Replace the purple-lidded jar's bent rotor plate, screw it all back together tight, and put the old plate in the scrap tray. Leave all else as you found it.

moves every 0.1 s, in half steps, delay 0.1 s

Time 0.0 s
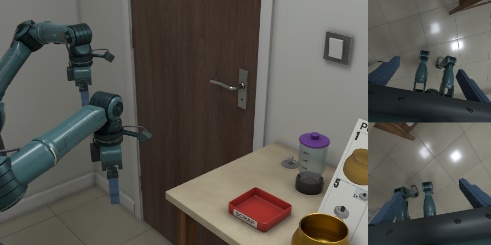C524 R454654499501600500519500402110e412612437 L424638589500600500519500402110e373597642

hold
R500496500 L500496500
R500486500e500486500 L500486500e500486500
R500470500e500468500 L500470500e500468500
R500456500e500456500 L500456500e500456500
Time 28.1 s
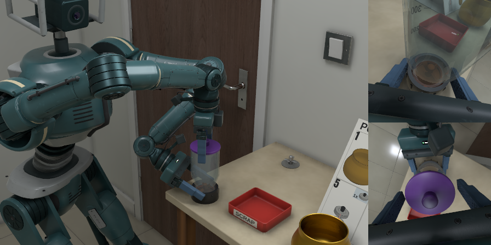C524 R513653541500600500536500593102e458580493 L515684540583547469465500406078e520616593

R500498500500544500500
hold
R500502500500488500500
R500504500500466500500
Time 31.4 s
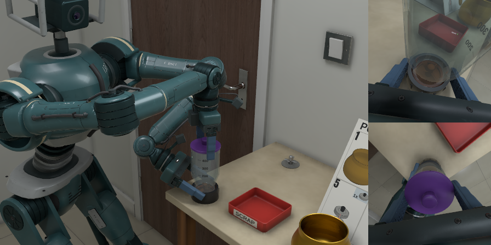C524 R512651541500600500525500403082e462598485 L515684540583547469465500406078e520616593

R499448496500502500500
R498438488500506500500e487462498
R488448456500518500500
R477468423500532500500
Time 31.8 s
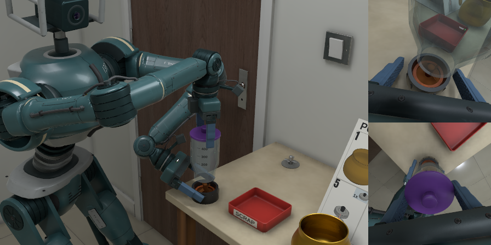C524 R512641539500600500522500403082e461594485 L515684540583547469465500406101e520616593

R469486400500540500500 L498500500503500506500
R465494393500542500500 L496496501507500513500
R465498391498544500500 L493488503511500526500
R468500394498544500500 L489482504515500538500
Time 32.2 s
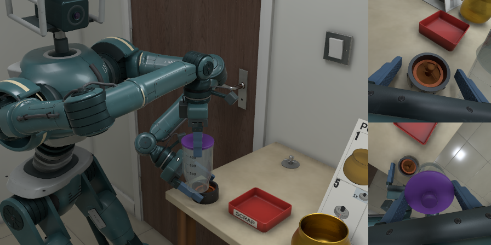C524 R505638515500600500490500401082e447592467 L515683540578556472465501406104e521613597

R468500396500542502500 L487478507517500548500
R470500404500538502500e440500450 L487478505518500552460
R478498429498528500500 L492482501520500553460
R485498454498518500500 L498486500520500553460
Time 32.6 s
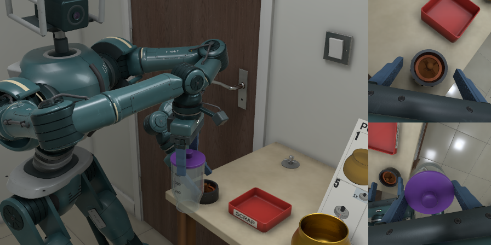C524 R499638496500600500463500407082e435592456 L512679541552583481465501406090e523604608

R494500481500510500500 L500492500518500554460
R499500494500504500500 L502494500518500554500
L504494497517500550500
L504492497516500544500
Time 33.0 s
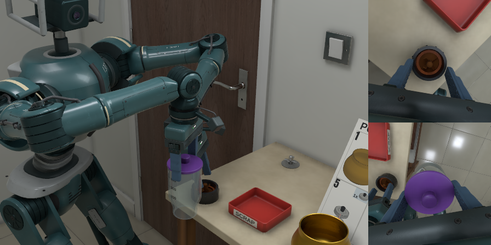C524 R498638493500600500459500409082e434592455 L513677541517598494465500406054e523604614

R500498500 L502494500512500532500
L500496500508500521500
L498498500504500509500
hold
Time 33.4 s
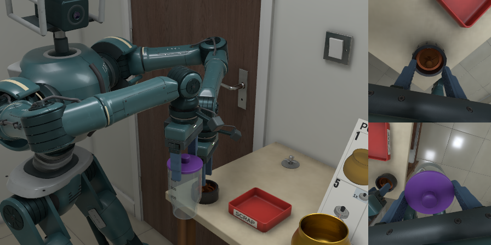C524 R498638493500600500459500409082e434592455 L513676541500600500465500406050e523605613

hold
L500502500500500500500
L500502500500498500480
L500502502500488500500
L500502502500476500500
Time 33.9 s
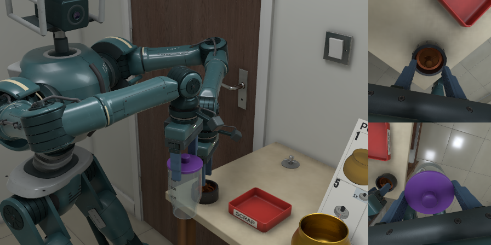C524 R498638493500600500459500409082e434592455 L513677541500600500467500406041e523606613

L501504504500454500500
L499508504500434500500
L499510504500428500500
L499514504500436500500
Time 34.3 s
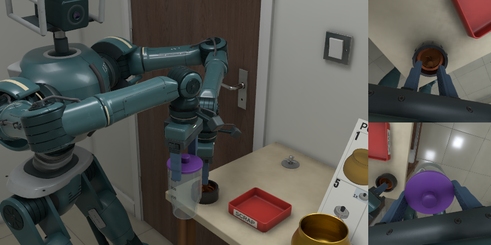C524 R498638493500600500459500409082e434592455 L513678542500600500503500400030e523606614

L499520504500462500500
L498524502500486500477
L500516500
L500506500500500500500
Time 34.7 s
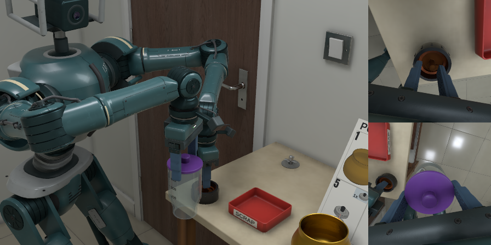C524 R498638493500600500459500409082e434592455 L513681542500600500527500404030e524608614

L500500500
hold
hold
L500484500
L502466502500498500500e497476505
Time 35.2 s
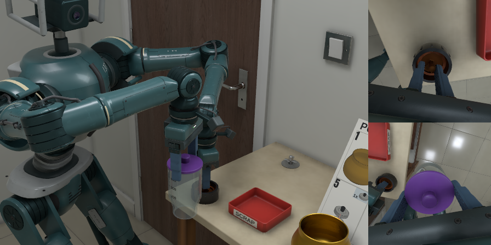C524 R498638493500600500459500409082e434592455 L513682542500600501527500404021e524608614

L516450507500484500500
L534448516500464502500
L565462531500436502500
L588488545500414500500
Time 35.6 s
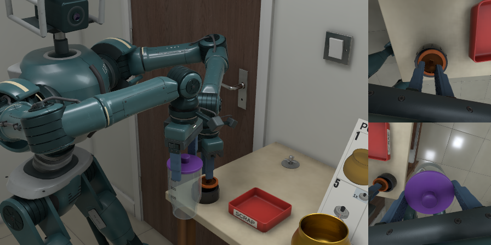C524 R498638493500600500459500409082e434593455 L518672544500600500544501410021e523603619

L601502550500402500500
L599508549500404500500
L585530543500426500500e501512524
L569552534500450498500
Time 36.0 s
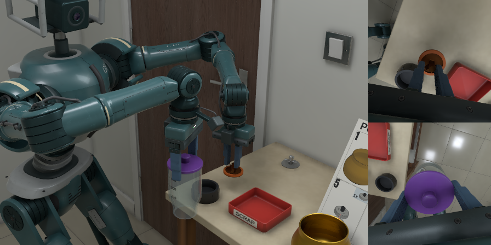C524 R498638493500600500459500409082e434593455 L538673555499600500590501457021e523605627

L547554522500474498500
L525542514
L509528504
L502520502500502500529
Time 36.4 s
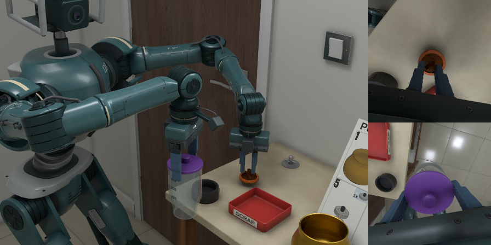C524 R498638493500600500459500409082e434592455 L546683559500600500596500473021e523609628

L500510500
L500504500
hold
hold
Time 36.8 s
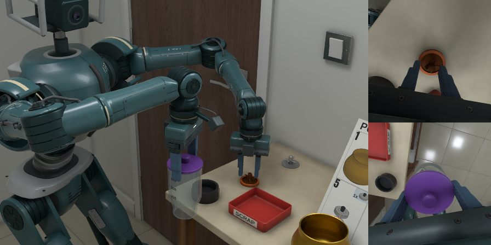C524 R498638493500600500459500409082e434592455 L546685559500600500596500472045e524610627

hold
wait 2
L500500500500510500516
L502502500500526498500
L504506499500548498500
